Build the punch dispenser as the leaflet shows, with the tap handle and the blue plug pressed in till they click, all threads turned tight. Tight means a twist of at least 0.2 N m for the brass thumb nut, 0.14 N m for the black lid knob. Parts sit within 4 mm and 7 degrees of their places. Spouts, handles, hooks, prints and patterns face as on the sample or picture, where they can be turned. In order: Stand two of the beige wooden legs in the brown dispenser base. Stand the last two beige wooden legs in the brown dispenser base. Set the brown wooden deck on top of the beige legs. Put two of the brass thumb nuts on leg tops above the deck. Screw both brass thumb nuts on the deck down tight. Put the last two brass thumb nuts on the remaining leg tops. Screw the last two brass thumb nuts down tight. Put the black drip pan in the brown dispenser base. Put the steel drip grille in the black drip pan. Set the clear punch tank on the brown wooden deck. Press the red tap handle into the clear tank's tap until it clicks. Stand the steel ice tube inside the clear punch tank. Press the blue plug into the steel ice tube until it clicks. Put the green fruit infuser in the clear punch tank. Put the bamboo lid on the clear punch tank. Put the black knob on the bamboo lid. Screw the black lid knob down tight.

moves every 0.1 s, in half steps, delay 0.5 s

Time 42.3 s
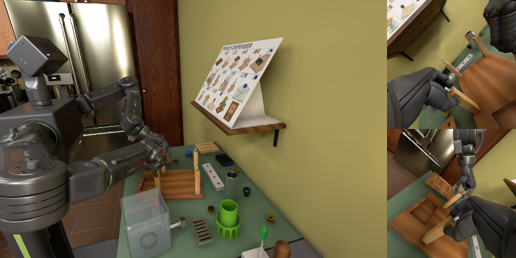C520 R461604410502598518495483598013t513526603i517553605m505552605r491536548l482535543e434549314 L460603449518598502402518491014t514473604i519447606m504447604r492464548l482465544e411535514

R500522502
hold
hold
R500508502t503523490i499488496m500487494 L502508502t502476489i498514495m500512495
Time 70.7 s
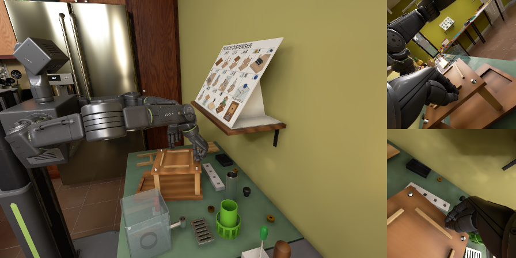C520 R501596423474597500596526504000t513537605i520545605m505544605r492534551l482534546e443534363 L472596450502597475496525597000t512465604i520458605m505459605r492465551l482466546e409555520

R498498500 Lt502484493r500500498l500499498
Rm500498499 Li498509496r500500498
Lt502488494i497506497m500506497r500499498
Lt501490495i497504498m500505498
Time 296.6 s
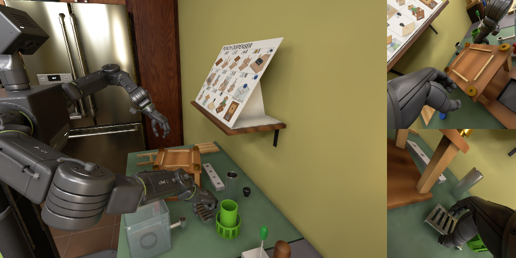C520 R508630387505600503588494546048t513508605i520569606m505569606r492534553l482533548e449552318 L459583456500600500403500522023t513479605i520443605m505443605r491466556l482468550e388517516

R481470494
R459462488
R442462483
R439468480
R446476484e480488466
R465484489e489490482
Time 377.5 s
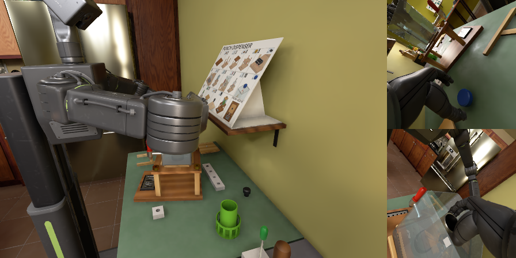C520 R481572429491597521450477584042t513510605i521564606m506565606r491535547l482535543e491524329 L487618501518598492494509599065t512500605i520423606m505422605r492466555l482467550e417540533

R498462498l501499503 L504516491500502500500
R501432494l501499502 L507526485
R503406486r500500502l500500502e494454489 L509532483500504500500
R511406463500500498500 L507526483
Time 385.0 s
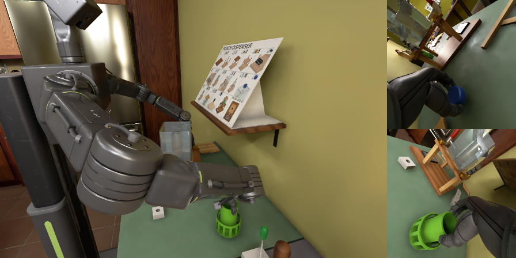C520 R527607370514598513471491595047t513509604i520569605m505569605r492534550l482533545e474533307 L489624498518598492497509600038t513488604i520438605m505438605r492466551l482467546e420544530

L462386422498530502500t502481496l500499499e503456505
L461390417498532500500e512458500
L459392415498532500500e517464497
L459392415500532502500i498510498r500499499e528460493
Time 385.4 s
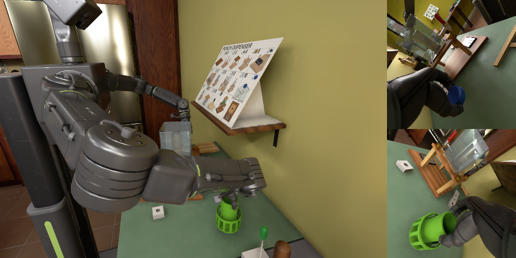C520 R526603370514598513471491595047t513509604i520569605m505569605r492535548l482534544e473531306 L486603492518598491504508600038t513488604i520438605m505438605r492467549l482467544e416533535

L459392415500532502500
L460394413500532502500
L460394411500532502500
L467398406498532502500
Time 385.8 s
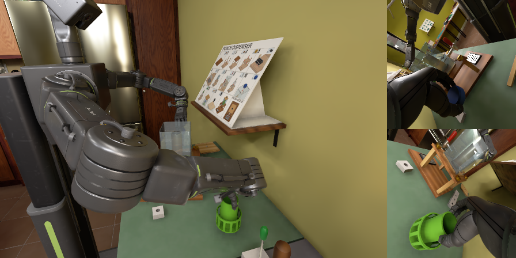C520 R527603370514598513471491595047t513509604i520569605m505569605r492535548l482534543e473532306 L481584480516598488520508598037t513488604i521438605m506438605r492466548l482465543e416526536

L477408396498528502500e573456461
L499434388498518500500e588460445
L524472384500506500500e596476435
L546508389498496500500e592496432
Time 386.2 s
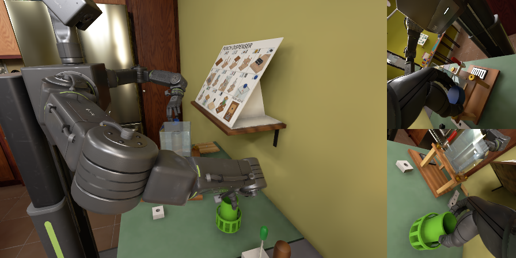C520 R527603370514598513471491595047t513509604i520569605m505569605r492535548l482534543e473532306 L474567465513598486537508592037t513488604i520438605m506438605r492465547l482465542e420519535

Rt499519497m501490498r500501499l500501499 L556538399498490500500e584508431
L549556424498488500500
L529566457
R495496503 L512556482
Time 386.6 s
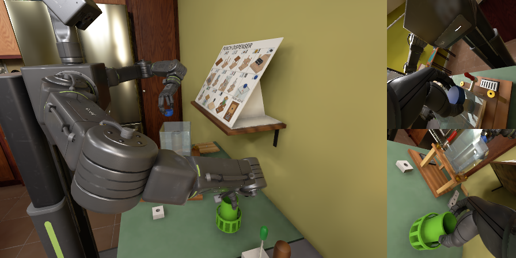C520 R527603370514598513471491595047t513509604i520569605m505569605r492535548l482534543e473532306 L471551449511598484551508585037t513488604i520438605m506438605r492465547l482465542e431512529

L501536496
Lt502484498i499508499m500507498r499499500
Rt502519497 Lt501486498i499507499m500506498
hold
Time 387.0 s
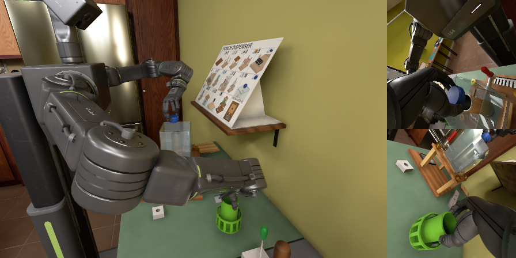C520 R527603370514598514471491595047t512509604i520569605m506569605r492535547l482535543e473532306 L479555431510598485549509587037t513488604i520438605m506438605r492465547l482465542e445512517

R498498500
hold
hold
L497498504
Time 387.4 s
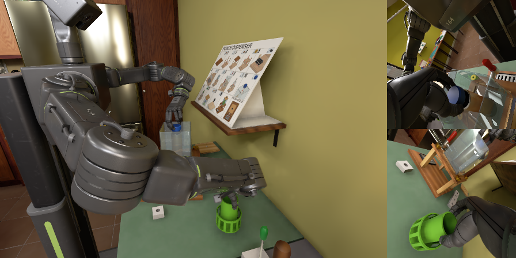C520 R526603371514598514471491595047t511509604i520569605m506569605r492536547l482535542e473532306 L480562429511598484547509588037t513488604i520438605m506438605r492465547l482465542e447515516

L497498506
hold
hold
Rt502519498m499489498
hold
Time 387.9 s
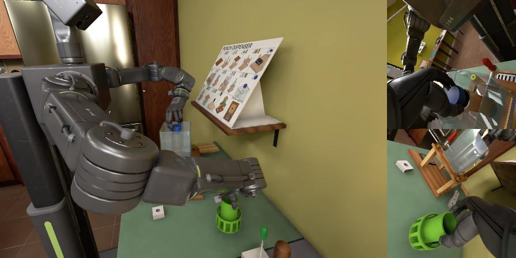C520 R527603370514598514471491595047t512509604i520569605m506569605r492536547l482535542e473532306 L481562429511598484547509588038t514488604i520438605m506438605r491464547l482465542e447516516

hold
hold
hold
hold
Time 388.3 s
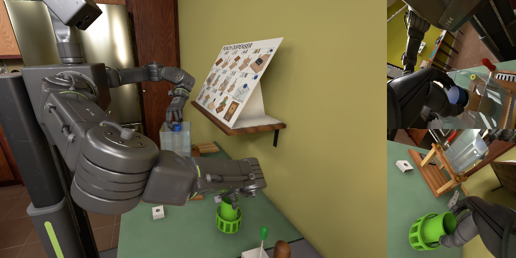C520 R527603370514598514471491595047t512509604i520569605m506569605r492536547l482535542e473532306 L481562429511598484547509588038t514488604i520438605m506438605r491464547l482465542e447516516

L496502499
L496506499502500498500
L496510499
L496512499
L496514499502500500500
L496514501
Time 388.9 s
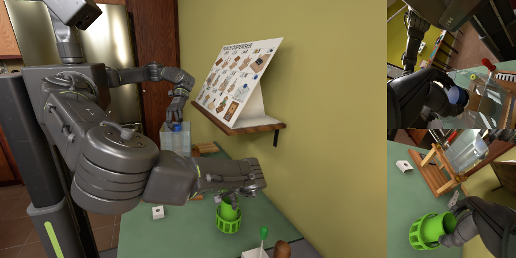C520 R527603370514598514471491595047t513509605i520569605m506569605r492536547l482535542e473532306 L481562429511598484547509588038t514488604i520438605m506438605r491464547l482465542e447516516

L498510502
hold
hold
hold
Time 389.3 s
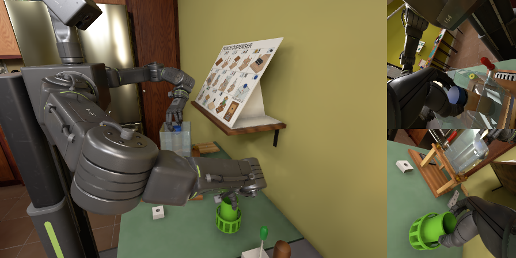C520 R527603370514598514471491595047t513509605i520569605m506569605r492536547l482535542e473532306 L481564429512598485547508588038t514488604i520438605m506438605r491464547l482465542e447516516

L496506501
L496512501t500477495i499512497m500510497r500500501l500500501
L496518501t502466490i498518496m499516495
L496522501t503460485i498521494m499519493e502508498
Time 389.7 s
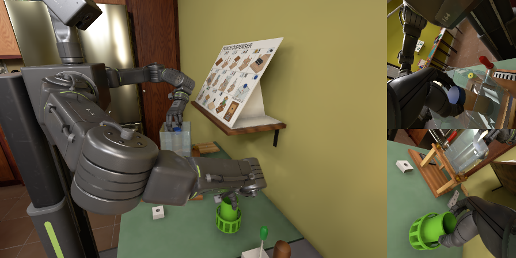C520 R527603370514598514471491595047t513509605i520569605m506569605r492536547l482535542e473532306 L481566429511598486547507588038t514488604i520438605m506438605r491464547l482465542e448517515

L498522502t505456482i497522493m499521492e503506496
Re504498503 Lt506453478i497524491m499523490r500500499
hold
hold
Lm502522491l500500499
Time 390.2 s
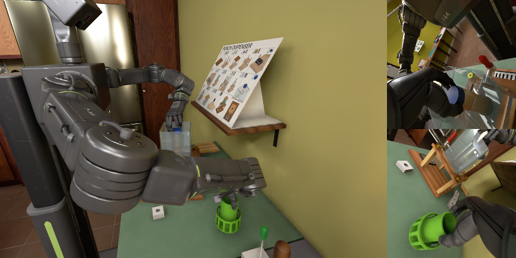C520 R526603370514598514471491595047t513509605i520569605m506569605r492536547l482535542e473532306 L480567429512598486547507588036t512488604i520439605m505438605r491464548l481465543e448517515

L500516500
L500510500t503474494i499513497m502512497
L500502500t499500500i499500500m499501500l500500501
L500496500t500501500i500499500m499500500
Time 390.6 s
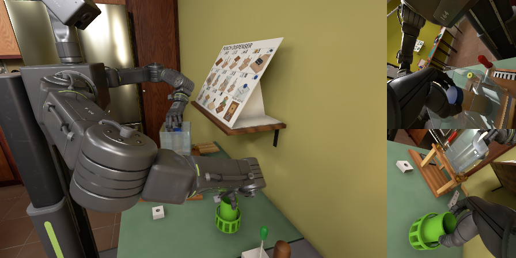C520 R526603370514598513471491595047t513509605i520569605m506569605r492536547l482535542e473531306 L480567429512598486547507588035t510487604i520439605m502439604r491464547l481465543e448517515

Lt500501500i500498500m499499500
Lt500501500i500498500m499498500
L496498501t500501500i500497500m499498500
Lt501506500i500492500m500491500r500501503l501501502
Lt502504500m502492500
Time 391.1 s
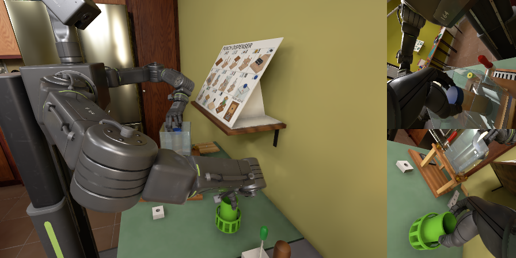C520 R526603370514598514471491595047t513509605i520569605m506569605r492536547l482535542e473531306 L480567429512598486547507588037t510488604i520439605m504438604r491464547l481465543e448516515

Lt502502500i500495500m502495500r500502504l501502504
Lt502499500m502499500r500501504l500500503
hold
Rt500520497 Lt501498500r500500503l500500501
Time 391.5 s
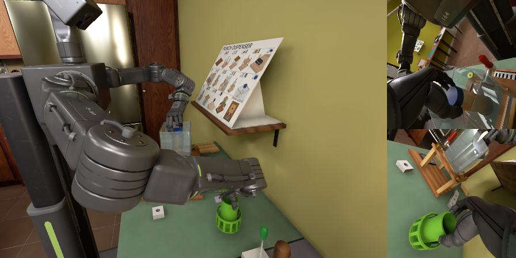C520 R527603370514598514471491595047t513509605i520569605m506569605r492536547l482535542e473531306 L481567429511598486547507588042t510491604i520436605m502436605r491464547l481465543e448516515

R498494502 L496494501l500500501
R498474502 L496474501r500500502
R495446503 L495450505r500500502l501500501
R493412503 L487434526500494500500
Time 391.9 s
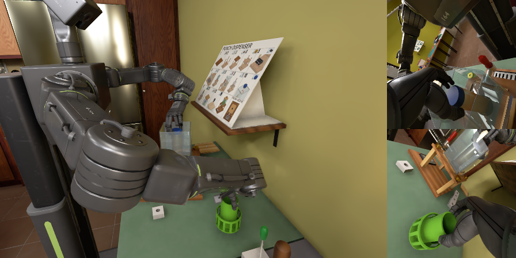C520 R527603370514598514471491595047t513509605i520569605m506569605r492536547l482535542e473531306 L480567429511598486547507588052t512494604i520429605m504429605r491466551l482467547e448516515

R491386506500498500500 L478432551502484502500
R486370510 L465454585502474502500l500501501e420474566
R483364513500496500500 L456478612503466505500e396484578
R476364518500494500500 L449498627503460507500e374498582
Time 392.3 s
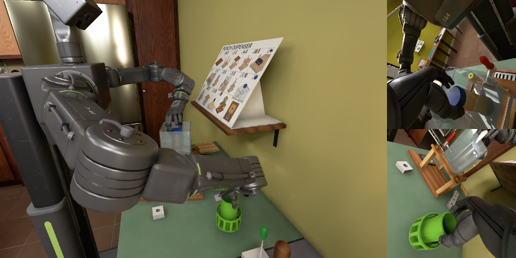C520 R527601370514598514471491595047t512509605i520569605m506569605r492536547l482535542e473531306 L480565429511598486547507588050t513492604i520429605m505429605r491466554l481466548e448516515

R469366523500492502500 L449506631503458507500e363508576
R460372529500490502500 L449510631503458507500e360514563
R450378537500488502500 L451510631505458507500
R438390547500486500500 L462516633505456507500
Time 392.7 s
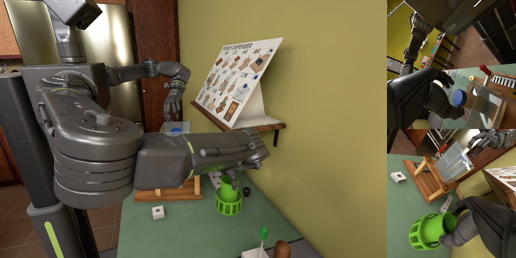C520 R525583371514598514470491595047t512509605i520569605m506569605r492536547l482535542e470526303 L477555438512599488538507592050t513492604i520429605m505429605r491466556l482467549e441511521

R426400555500482500500 L477522632505454507500
R416416566500480500500e514472513 L500530628505452507500
R409430572500478500500 L522536622503452507500
R407442580500476502500 L546544613502452509500
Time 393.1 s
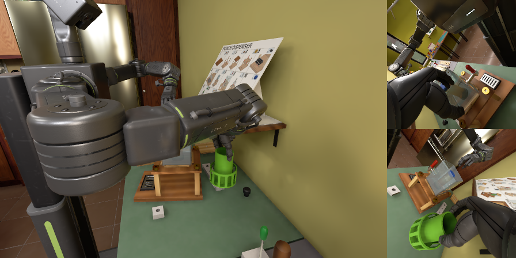C520 R521560375514598514466491594047t512509605i520569605m506569605r492536547l482535542e468520301 L469556460511599492515506599050t513492604i520429605m505429605r491466556l482467550e419511535

R410448589500474502500 L566552604502452509500
R416456598502474502500 L584556595503454507500e535504497
R423464607502474502500 L593560589503454507500e552504496
R429474615502472500500 L598560586501456504500e565504492
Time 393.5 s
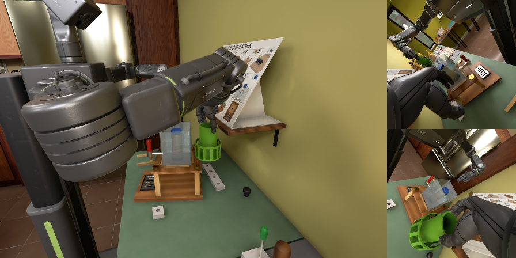C520 R508544385513598515457492590047t512509605i520569605m506569605r492536547l482535542e469516302 L467560481509599496488505599050t513492604i520429605m505429605r491466556l482467550e398515540

R438484621502472500500 L598560584501456504500
R444494622502474500500e567476610 L598560582501456504500
R451506617502476500500e558482611 L597558580503456505500
R463526587502482500500e541496585 L585550567504462503500
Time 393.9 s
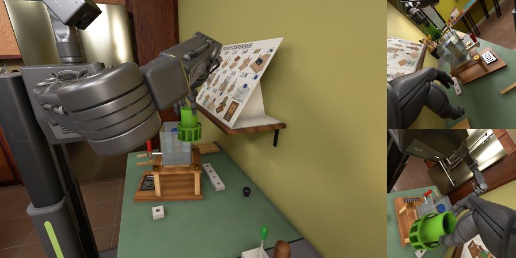C520 R494536400510598516444492583047t512509605i520569605m506569605r492536547l482535542e476512308 L478568499505600498462503592050t513492604i520429605m505429605r491466556l482467550e397518540

R476542552e525512552 L567540554504470503500
R488538522e512516523 L541524530502480500500
R493522505502498500500
hold
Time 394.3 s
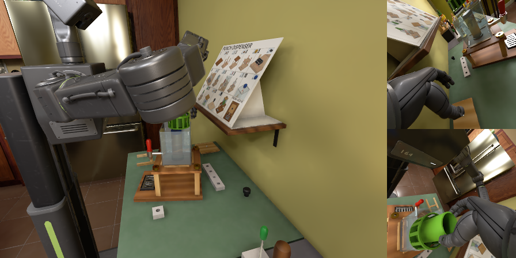C520 R484533420507598517432492573047t512509605i520569605m506569605r492536547l482535542e487507323 L494578513501600498440502580050t513492604i520429605m505429605r491466556l482467550e408519538

hold
R498500500 L500500500
hold
hold
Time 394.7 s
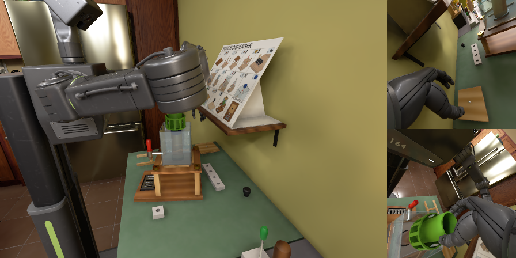C520 R481539429506598518428492569047t512509605i520569605m506569605r492536547l482535542e492507334 L505584521499600499428500569050t513492604i520429605m505429605r491466556l482467550e418522535

hold
hold
R497498495 L499496494
hold
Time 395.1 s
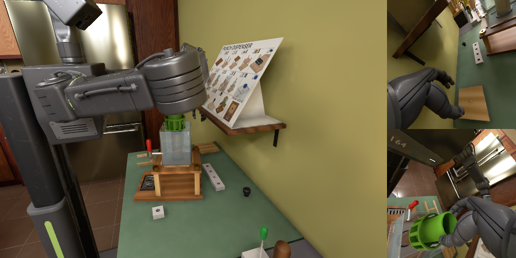C520 R480540429506598518427492568047t512509605i520569605m506569605r492536547l482535542e493507334 L505584522500600500427500568050t513492604i520429605m505429605r491466556l482467550e418522535

R499500496
L499498496
hold
hold
hold
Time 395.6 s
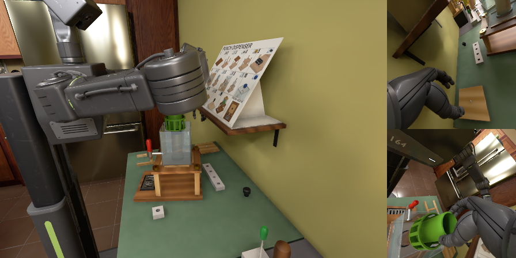C520 R480540429506598518427492568047t512509605i520569605m506569605r492536547l482535542e493508334 L505584521500600500427500568050t513492604i520429605m505429605r491466556l482467550e418522535

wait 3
R498500498
R499504496
R499510496502500498500
R499512496
R499514496
R496514497
R496514497
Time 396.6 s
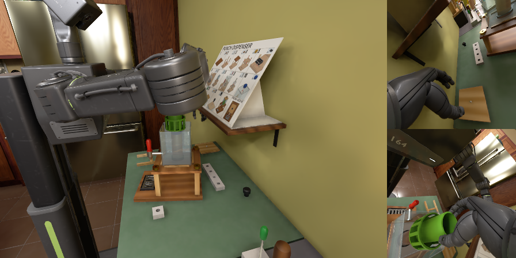C520 R480540429506598518427492568047t512509605i520569605m506569605r492536547l482535542e493508334 L506584521500600500427500568050t513492604i520429605m505429605r491466556l482467550e419522535

R496510497
R498506498
hold
hold
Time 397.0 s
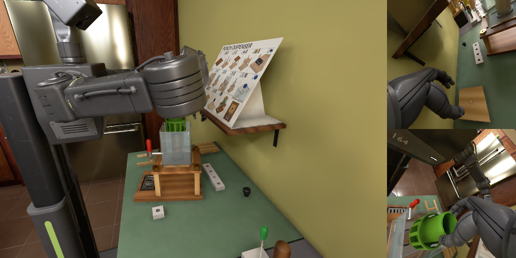C520 R481542429506598519427491568047t512509605i520569605m506569605r492536547l482535542e492509333 L506584521500600500427500568050t513492604i520429605m505429605r491466556l482467550e419522535

Rt502519497i499492500m500489497
hold
R498502498
R498518498
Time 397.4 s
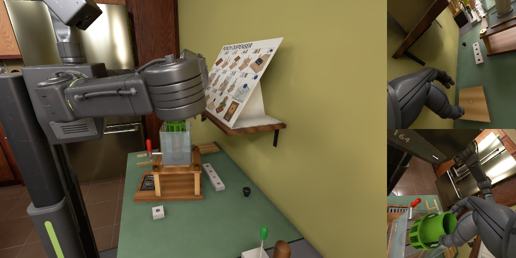C520 R481544429506598519427491568047t512509605i520569605m506569605r492536547l482535542e492510333 L506584521500600500427500568050t513492604i520429605m505429605r491466556l482467550e419522535

R498540498
R496558499e502520498
R498570500
R498574500
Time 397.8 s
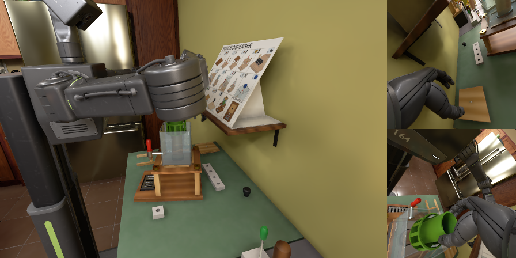C520 R481544429506598519427491568047t513509604i519568606m506568605r492536547l482535542e492510333 L506584521500600500427500568050t513492604i520429605m505429605r491466556l482467550e419522535

R498576498
R496574497500500498500t500520497i500492499
R496570497
R496554497
